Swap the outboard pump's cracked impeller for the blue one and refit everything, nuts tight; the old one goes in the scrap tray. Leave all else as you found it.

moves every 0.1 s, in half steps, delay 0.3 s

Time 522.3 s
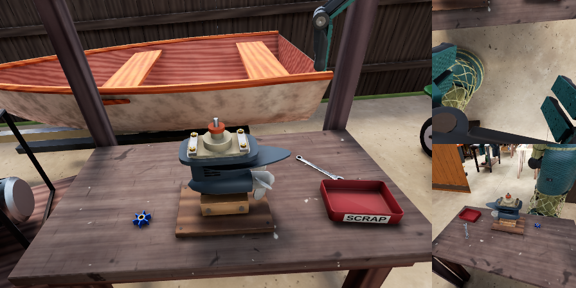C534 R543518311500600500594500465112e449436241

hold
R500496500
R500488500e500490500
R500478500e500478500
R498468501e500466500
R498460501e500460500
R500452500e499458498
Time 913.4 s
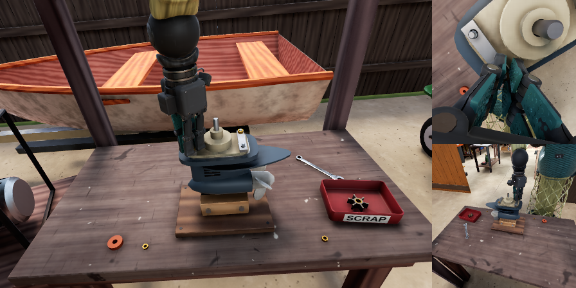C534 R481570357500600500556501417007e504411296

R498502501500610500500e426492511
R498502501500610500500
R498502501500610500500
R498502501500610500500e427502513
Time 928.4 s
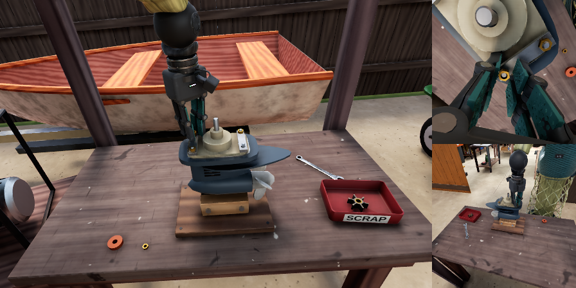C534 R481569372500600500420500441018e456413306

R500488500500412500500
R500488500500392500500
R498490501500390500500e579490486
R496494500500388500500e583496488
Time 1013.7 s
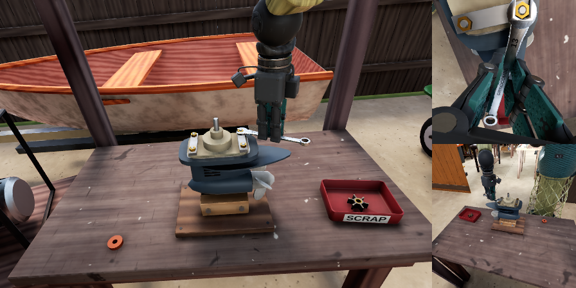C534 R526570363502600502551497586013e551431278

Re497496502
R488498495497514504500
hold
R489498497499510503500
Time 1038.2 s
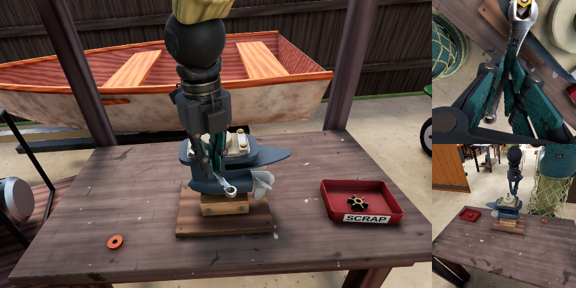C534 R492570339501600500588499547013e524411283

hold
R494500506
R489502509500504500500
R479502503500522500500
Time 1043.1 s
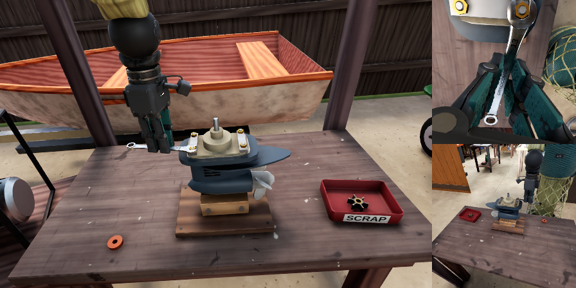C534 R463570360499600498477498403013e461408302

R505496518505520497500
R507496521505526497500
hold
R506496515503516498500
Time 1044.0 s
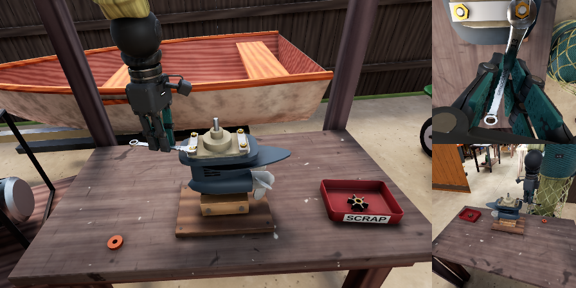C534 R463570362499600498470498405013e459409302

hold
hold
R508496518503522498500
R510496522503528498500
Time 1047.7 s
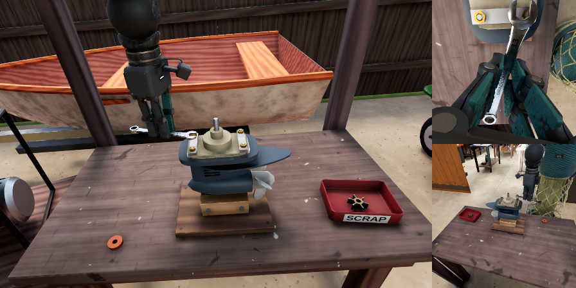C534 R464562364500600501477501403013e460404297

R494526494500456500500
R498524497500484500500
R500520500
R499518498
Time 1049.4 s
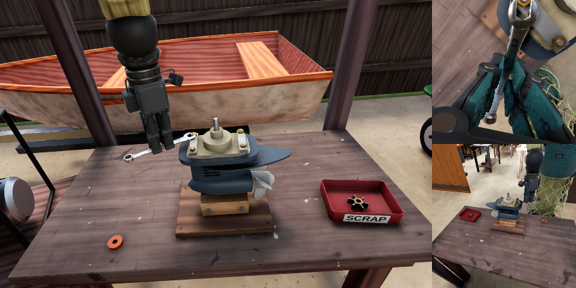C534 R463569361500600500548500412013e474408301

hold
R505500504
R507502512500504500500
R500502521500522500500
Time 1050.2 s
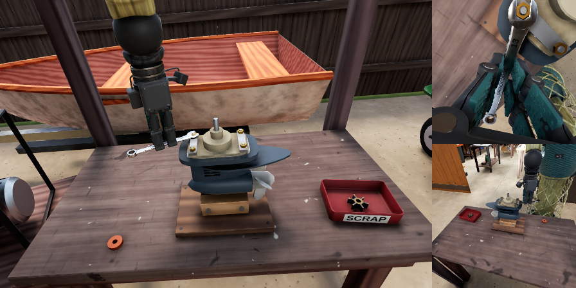C534 R464569364500600499537499407013e474409303

R503500542503560498500e462514514
R507500542503560498500e462516514
R513500541503560498500e459516513
R517500539503560498500
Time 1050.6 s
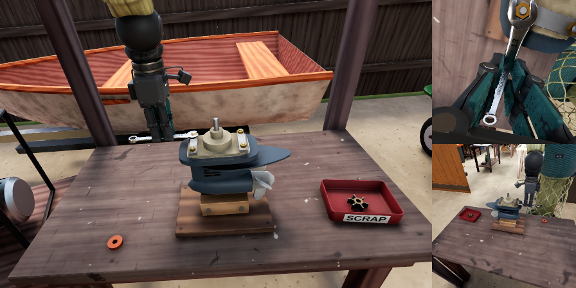C534 R462569372499600499495499400013e464412305

R520500537503562498500
R527500536503564496500
R529500532503564496500e467518511
R532498528503564496500e490514510
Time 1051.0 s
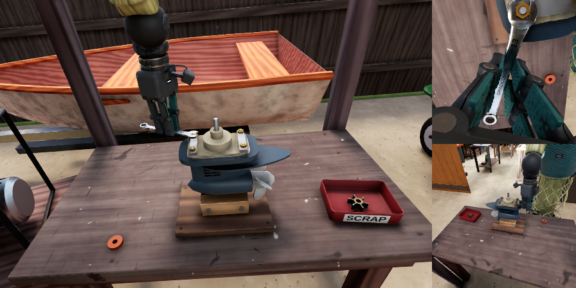C534 R464569380499600499454498411013e458415308

R535498526503564496500e487514510
R539498522503566496500e474514510
R541498516502568495500e469516510
R544498512502568495500
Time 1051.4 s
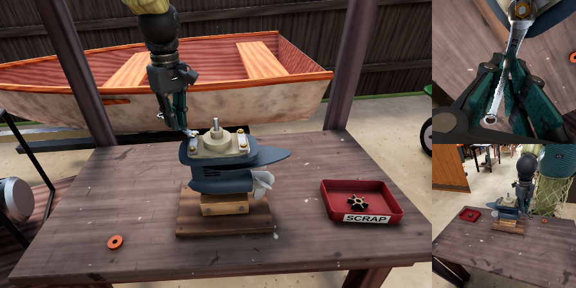C534 R469569386498600499421498439013e455419311

R542498509500564496500
R530498504500546496500
R516498500
hold
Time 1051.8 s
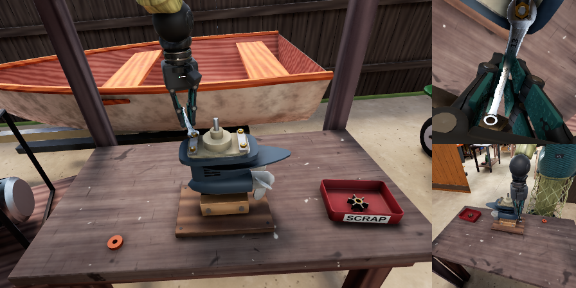C534 R476569390498600500403498477013e452422313

hold
R502500499500502496500
R495500498500492496500
R495500498501490497500
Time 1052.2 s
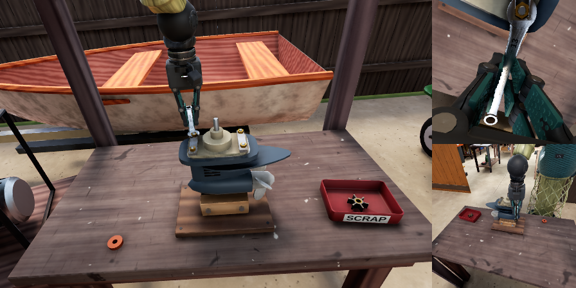C534 R478569390498600500401498486013e450423314

R496496497
R499480498
R498464497498496501500
R485460490500476500500
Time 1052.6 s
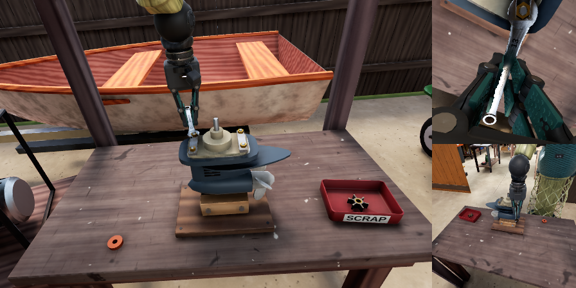C534 R477569390500600501402500482013e449423314

R469466481500454500500
R457478471499432498500
R448488467498416501500e531466474
R444500465498410501500e541472479
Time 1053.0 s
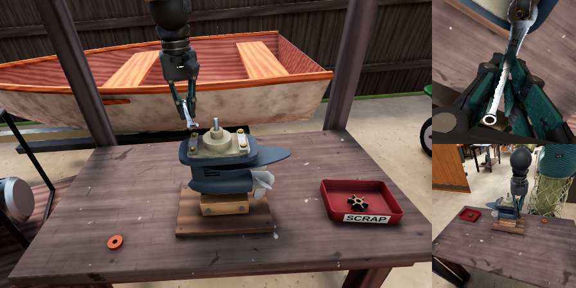C534 R475563388500600501405500470013e449419310

R445506467498412501500
R455516472500430500500
R469524481500454500500
R486534492499476503500
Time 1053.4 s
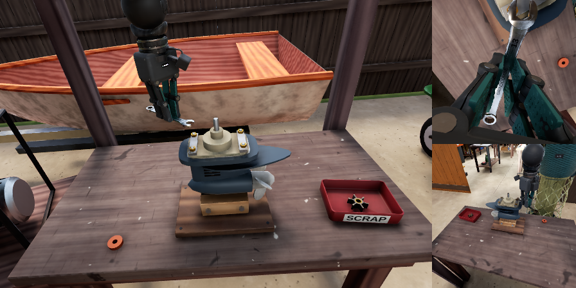C534 R464561381500600500441500419013e453412305

R498536497
R500524500
hold
hold
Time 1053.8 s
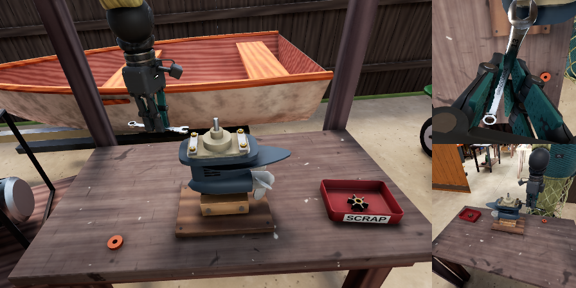C534 R458567378500600500468500405013e457412306

hold
hold
hold
R502500499
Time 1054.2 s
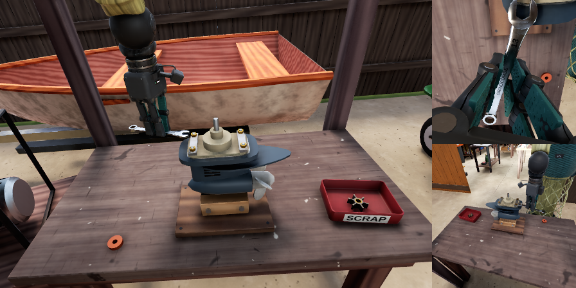C534 R458569378500600500467500405013e458414307

hold
hold
hold
R502500499502496499500
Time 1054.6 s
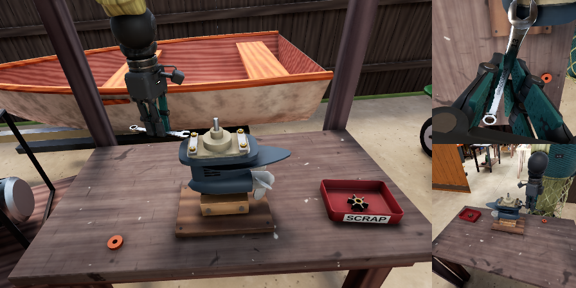C534 R458569378500600500467500406013e458414307

R504500495502494499500
R509498495
R513498499
R514500501
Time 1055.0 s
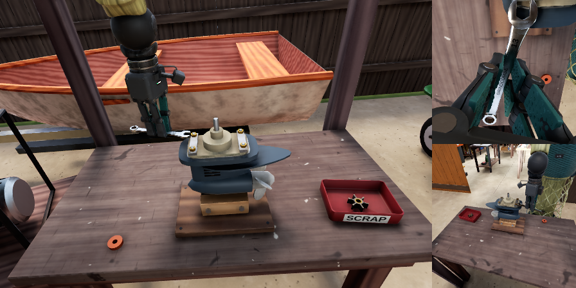C534 R459569377500600501469500405013e458414307

R513500499
hold
hold
hold
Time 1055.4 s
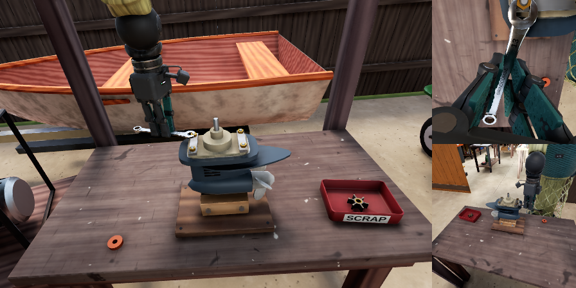C534 R461569377500600500469500405013e460414307

hold
hold
hold
R498498501
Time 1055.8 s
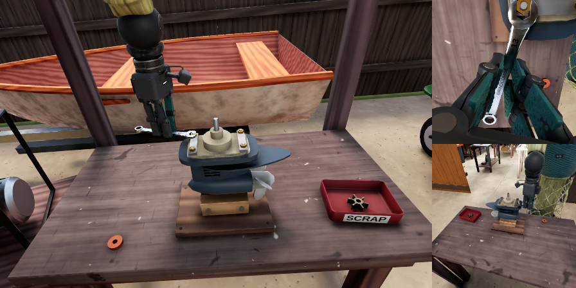C534 R462569377500600501470501405013e460414307

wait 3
R506500499
R512502500500500500500
R514502508500510500500
R511500517500522500500
R512500518501528497500
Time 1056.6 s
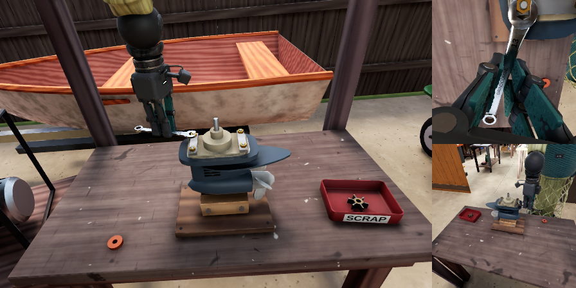C534 R462569377500600501470501405013e460414307

R515498524503536496500e481508506
R517498527503542496500e479510507
R520498528503542498500e472510507
R521498525503542496500e467510507
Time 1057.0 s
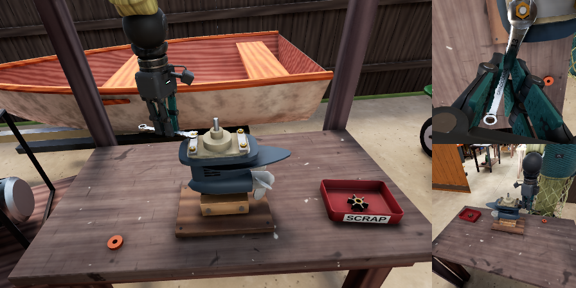C534 R464569378499600499461499408013e460415308

R523498524503544496500e472510507
R524498523503542496500e469508506
R522498520503536496500
R519498514503526496500
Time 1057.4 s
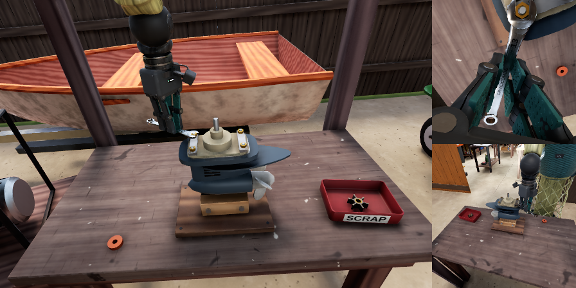C534 R466569382499600499440498420013e458417310

R515498510503518496500
hold
hold
R515498510503520496500
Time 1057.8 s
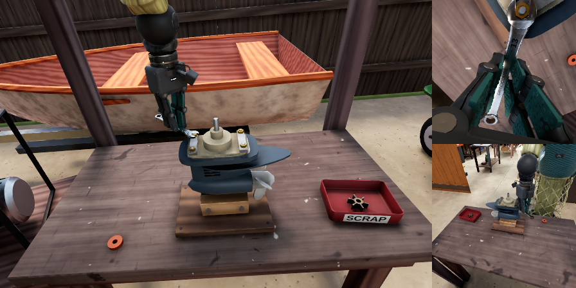C534 R468569385498600499427498432013e456419311

R518496513503526496500
R516496512
R514496508503516496500
hold
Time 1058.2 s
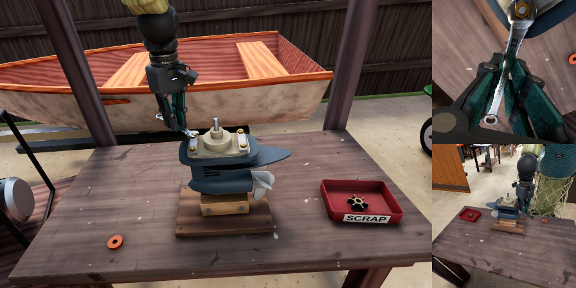C534 R468569385498600499425498434013e456419311

hold
R517498509503520496500
R518498513503526496500
R517498511503524496500
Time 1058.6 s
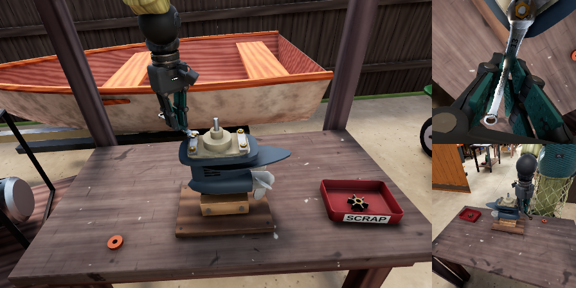C534 R469569386498600499422498437013e455419311

hold
hold
R517498509503520496500
R520496512503526496500
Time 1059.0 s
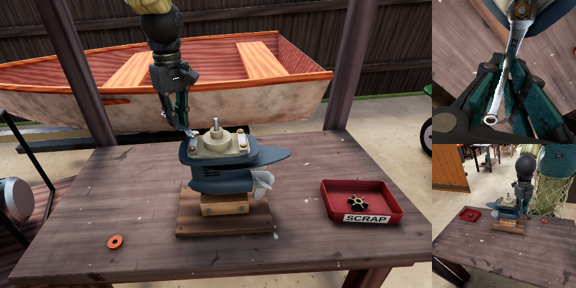C534 R470569386498600499419498442013e454420312

R519496510503524496500
hold
hold
R517496509503522496500
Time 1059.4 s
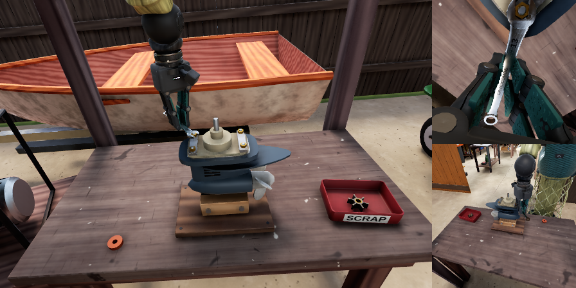C534 R470569387498600499416498446013e454420312

R520496512503528496500
R519496510
hold
hold
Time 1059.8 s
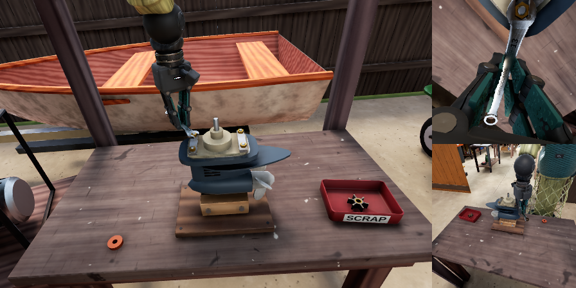C534 R471569387498600499413498450013e453420312

R518496508502522495500
R521498509502528495500
hold
R516496505502518495500
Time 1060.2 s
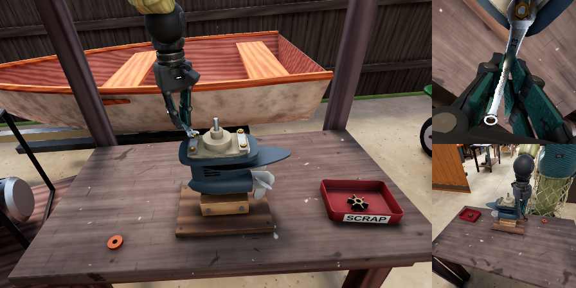C534 R471569388498600500412498453013e453421312

R515498506
hold
R515498506501516497500
R520498507501522497500
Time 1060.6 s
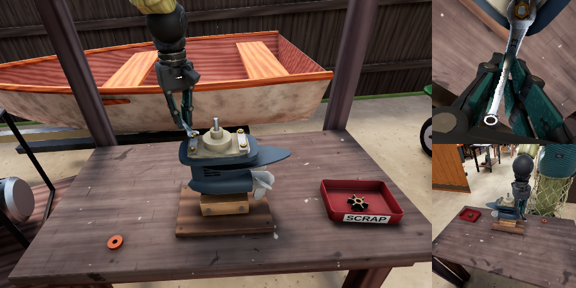C534 R472569388499600500409499458013e452421313

R523496508501528497500
R520496507502524495500
hold
hold
R519498505501524497500
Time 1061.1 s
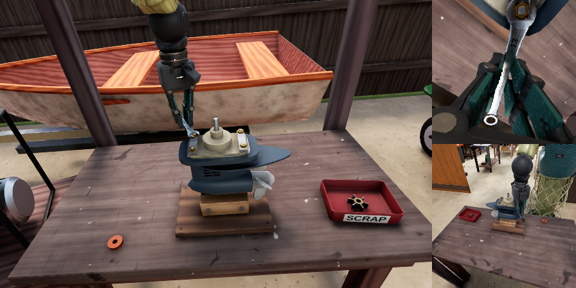C534 R473569389498600500407498462013e452421313

R524498507501530497500
hold
hold
hold
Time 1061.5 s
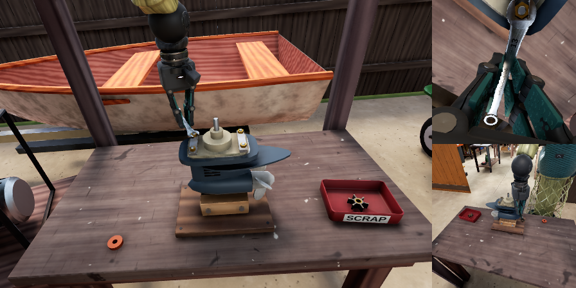C534 R474569389498600500406499466013e451422313

R519498505502524495500
R524498505502530495500
hold
hold
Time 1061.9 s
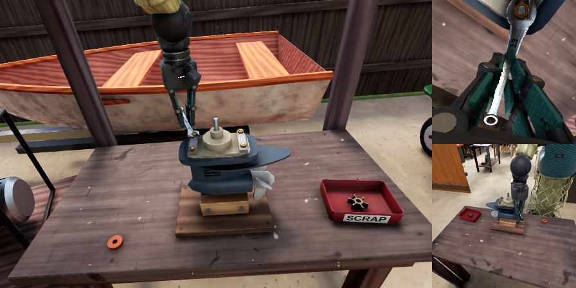C534 R474569389498600500405498469013e451422313

hold
R521496504501524497500
R525496504501530497500
R525496504502530495500
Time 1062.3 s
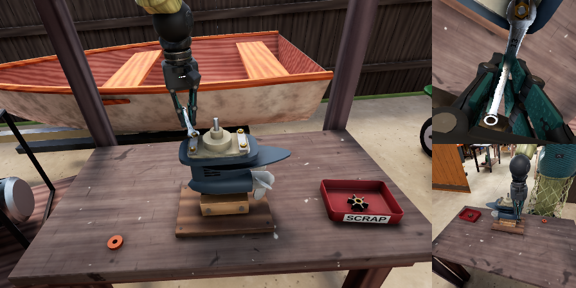C534 R475569389499600500403499475013e450423314

hold
R523498503502524495500
R525498504
R523498503502520495500
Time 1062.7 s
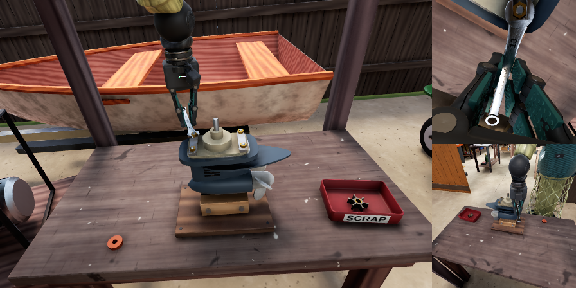C534 R476569389498600499402498478015e450423314

R510498501502502495500e491498496
R496498500502484495500
R496498500503490496500
R500498500501498497500
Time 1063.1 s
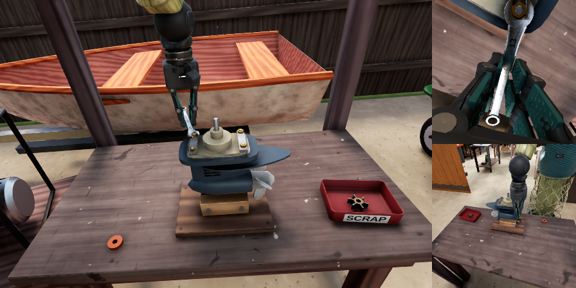C534 R476569389498600499402498479015e450423314

hold
R500500500
hold
hold
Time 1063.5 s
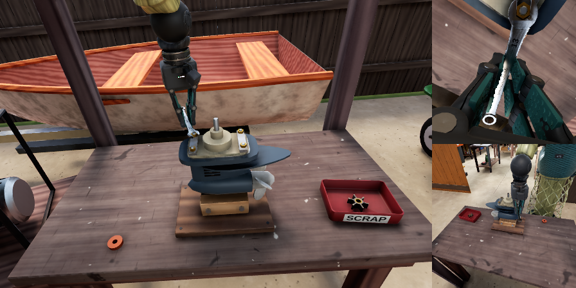C534 R475569389500600500405500470013e450422313

hold
hold
R503500498
hold
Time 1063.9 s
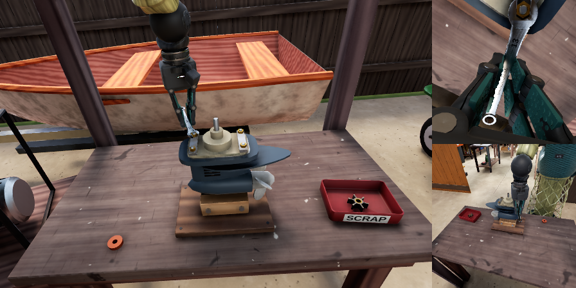C534 R475569389500600500405500470013e449422313

hold
hold
R500480500
R502462499
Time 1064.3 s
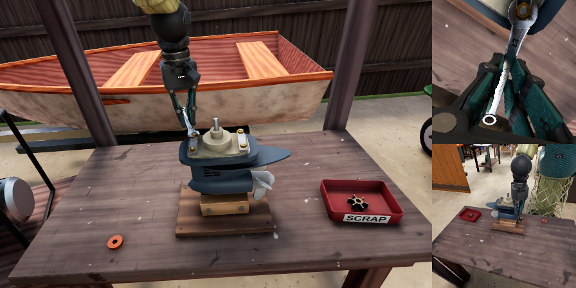C534 R475569389500600500404500471013e450422313

R518450499
R538450502500498500500
R567466506500496500500
R594486509500494500500
